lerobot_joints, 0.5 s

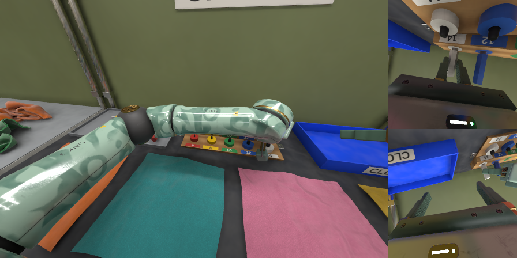R joints 137 73 -96 119 -116 59 -161, 645 -274 130, 74 34 -58, -37 93 8, 110. L joints 113 7 -83 89 58 -88 98, 721 -79 68, 83 -23 -50, 27 96 1, 20. Torso joints 76. Base. Head 20 36. Camera 287 30 317, 76 28 -58, 34 -94 0
{"right_j1.pos": 137.1, "right_j2.pos": 73.5, "right_j3.pos": -95.6, "right_j4.pos": 119.5, "right_j5.pos": -115.8, "right_j6.pos": 58.9, "right_j7.pos": -161.5, "right_grip.pos": 100, "left_j1.pos": 112.7, "left_j2.pos": 6.5, "left_j3.pos": -83.3, "left_j4.pos": 89.4, "left_j5.pos": 57.9, "left_j6.pos": -88.2, "left_j7.pos": 97.9, "left_grip.pos": 18, "t1.pos": 76.4, "forward.pos": 0.0, "left.pos": 0.0, "turn_left.pos": 0.0, "pan.pos": 20.1, "tilt.pos": 35.6}

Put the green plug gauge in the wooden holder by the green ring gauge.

{"right_j1.pos": 137.0, "right_j2.pos": 73.5, "right_j3.pos": -95.6, "right_j4.pos": 119.5, "right_j5.pos": -115.8, "right_j6.pos": 58.9, "right_j7.pos": -161.5, "right_grip.pos": 100, "left_j1.pos": 112.8, "left_j2.pos": 6.6, "left_j3.pos": -83.3, "left_j4.pos": 89.4, "left_j5.pos": 58.0, "left_j6.pos": -88.2, "left_j7.pos": 97.8, "left_grip.pos": 32, "t1.pos": 76.4, "forward.pos": 0.1, "left.pos": -0.1, "turn_left.pos": 0.0, "pan.pos": 20.1, "tilt.pos": 35.7}
